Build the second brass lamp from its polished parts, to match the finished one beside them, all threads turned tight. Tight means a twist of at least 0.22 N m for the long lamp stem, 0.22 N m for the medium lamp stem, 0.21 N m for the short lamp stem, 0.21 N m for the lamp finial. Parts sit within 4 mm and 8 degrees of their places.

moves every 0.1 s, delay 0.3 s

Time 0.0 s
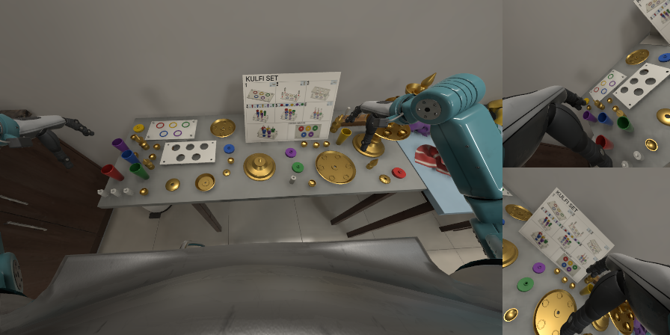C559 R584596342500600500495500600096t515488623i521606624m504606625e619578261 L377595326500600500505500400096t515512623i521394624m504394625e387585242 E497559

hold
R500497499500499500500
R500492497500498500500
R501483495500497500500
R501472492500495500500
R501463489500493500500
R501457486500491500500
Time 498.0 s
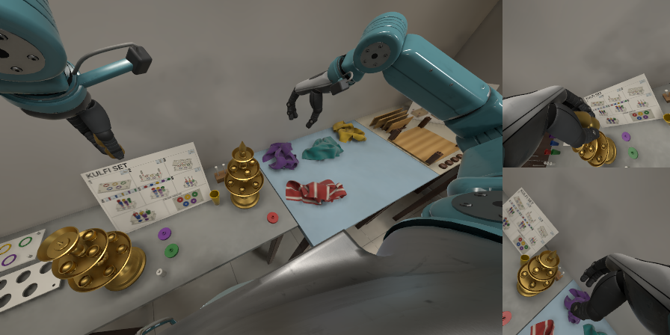C549 R538567356500600500439500580042t515518624i524575625m507575625e613547307 L438551308500600500581500442017t516470624i525438626m507439625e396516258 E474549

hold
hold
R500499500
hold
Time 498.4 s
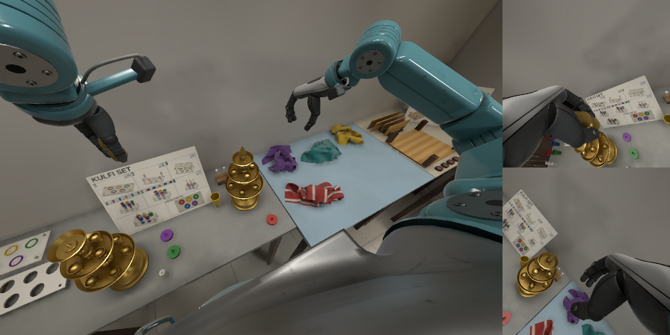C549 R538569357500600500439500580042t515518624i524575625m507575625e613547307 L438554308500600500581500442017t516470624i525438626m507439625e395516258 E474549

L500499500 E507500
Lt503471488m499511494 E528500
E559499
E592498
R500500500 E619497
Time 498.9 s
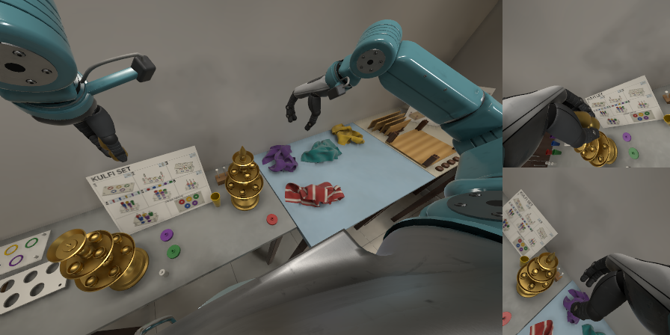C549 R542569355500600500442500582042t515518624i524575625m507575625e616547303 L440553310500600500579500439017t516470624i525438626m507439625e396516262 E477549

E635497
E638497
E628497
E606497
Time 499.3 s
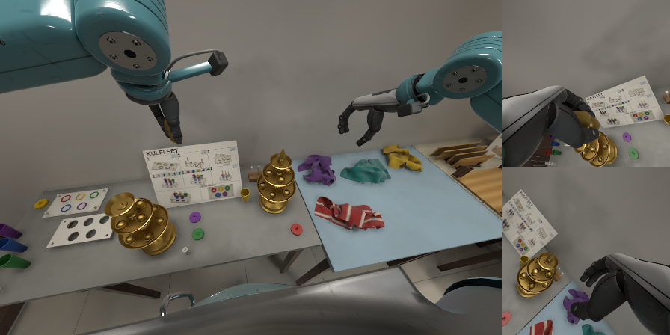C548 R594569324500600500485500599042t515518624i524575625m507575625e636547244 L483554329500600500543500410016t516470624i525438626m507439625e422516306 E503548

E574498
hold
hold
hold
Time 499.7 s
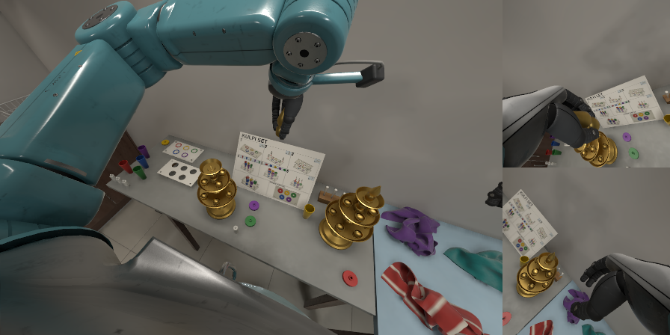C547 R627570269500600500534500594042t515518624i524575625m507575625e626548178 L532554326500600500495500400016t516470624i525438626m507439625e467516335 E532548

hold
hold
hold
hold
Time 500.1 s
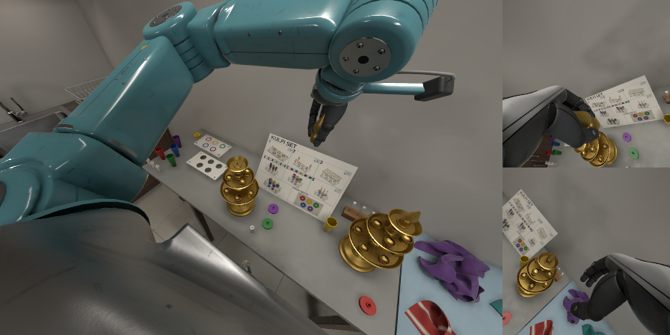C547 R630570261500600500540500592042t515518624i524575625m507575625e623548171 L538554324500600500489500401016t516470624i525438626m507439625e473516337 E535547

L496503503500498500500e495496500
L492509507500495500500e489492500
L484518513500491499500e481490501
L477526518500488499500e476489501
L471531522500486500500e474488500
L469534524500485500500e476492500
